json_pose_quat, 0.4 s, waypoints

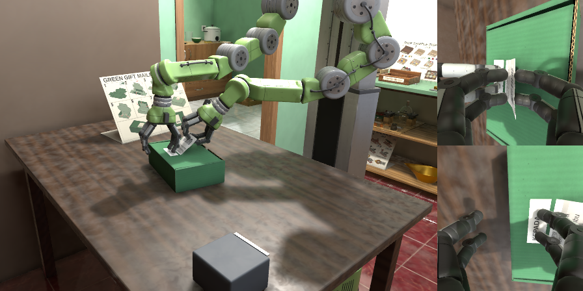R 655 -38 100, 11 0 -99, -99 -1 -11, 73, tips 18 -44 147, 18 45 146, -18 45 147, -18 -44 147. L 548 -42 120, 61 -33 -72, -76 -2 -65, 6, tips 18 12 130, 18 -10 130, -18 -11 131, -18 11 131. Base. Camera 1003 1071 544, -43 -83 -35, -89 45 2
{"right": {"position": [0.655, -0.038, 0.100], "rotation": [0.041, -0.710, 0.702, -0.039], "gripper": 0.073, "thumb": [0.018, -0.044, 0.147], "index": [0.018, 0.045, 0.146], "middle": [-0.018, 0.045, 0.147], "ring": [-0.018, -0.044, 0.147]}, "left": {"position": [0.548, -0.042, 0.120], "rotation": [0.127, -0.618, 0.690, -0.354], "gripper": 0.006, "thumb": [0.018, 0.012, 0.130], "index": [0.018, -0.010, 0.130], "middle": [-0.018, -0.011, 0.131], "ring": [-0.018, 0.011, 0.131]}, "base": [0.000, 0.000, 0.000]}

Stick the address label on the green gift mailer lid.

{"right": {"position": [0.654, -0.039, 0.093], "rotation": [0.043, -0.710, 0.701, -0.044], "gripper": 0.072, "thumb": [0.018, -0.045, 0.147], "index": [0.018, 0.044, 0.147], "middle": [-0.018, 0.042, 0.147]}, "left": {"position": [0.549, -0.042, 0.120], "rotation": [0.130, -0.617, 0.690, -0.355], "gripper": 0.038, "thumb": [0.019, 0.035, 0.132], "index": [0.018, -0.020, 0.130], "middle": [-0.018, -0.020, 0.130], "ring": [-0.018, 0.027, 0.129]}, "base": [0.000, 0.000, -0.001]}
